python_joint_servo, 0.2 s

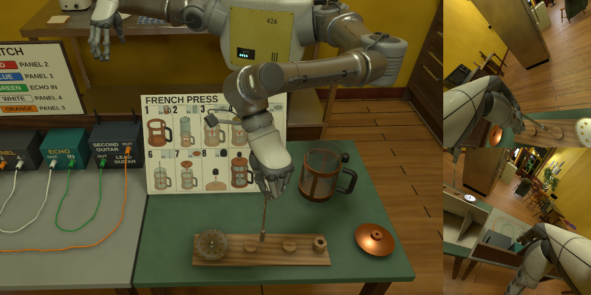R joints -9 88 50 123 -87 94 -150, 382 -412 325, 0 0 -100, 100 0 0, 104, tips 9 -10 133, 25 112 135, 7 113 135, -11 113 131. L joints 93 41 -71 69 -122 100 -94, 754 158 233, 0 5 -100, -70 -71 -3, 0, tips 18 -42 122, 20 -57 123, 7 -49 68, -11 -47 60. Torso joints 670. Base. Camera 1242 217 803, -71 -23 -67, -30 95 -2
right.servo_j([-0.154, 1.544, 0.880, 2.153, -1.513, 1.637, -2.610])
right.gripper.move(0.104)
right.move_thumb(0.009, -0.010, 0.133)
right.move_index(0.025, 0.112, 0.135)
right.move_middle(0.007, 0.113, 0.135)
right.move_ring(-0.011, 0.113, 0.131)
left.servo_j([1.629, 0.709, -1.232, 1.199, -2.132, 1.741, -1.635])
left.gripper.move(0.000)
left.move_thumb(0.018, -0.042, 0.122)
left.move_index(0.020, -0.057, 0.123)
left.move_middle(0.007, -0.049, 0.068)
left.move_ring(-0.011, -0.047, 0.060)
torso.move(0.670)
base.move(0.000, 0.000, 0.000)

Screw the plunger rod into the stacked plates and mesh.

right.servo_j([-0.153, 1.544, 0.880, 2.153, -1.512, 1.637, -2.610])
left.servo_j([1.666, 0.588, -1.241, 1.061, -2.142, 1.739, -1.650])
left.move_thumb(0.021, -0.067, 0.109)
left.move_index(0.025, -0.035, 0.108)
left.move_ring(-0.011, -0.046, 0.060)
base.move(0.000, 0.000, -0.001)
